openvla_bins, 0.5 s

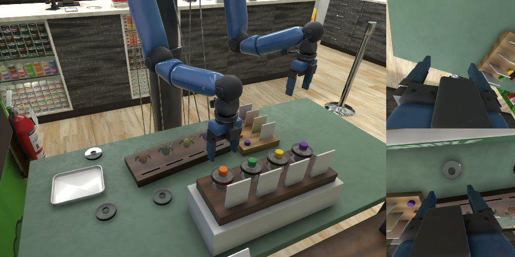R 94 75 823, -1 82 57, -86 28 -42, 78. L 425 -161 1046, -1 83 56, -83 31 -47, 94. Base. Camera 1466, 1 -83 -56

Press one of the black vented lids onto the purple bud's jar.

136 160 119 128 128 128 211 128 128 128 128 128 128 255 128 128 128
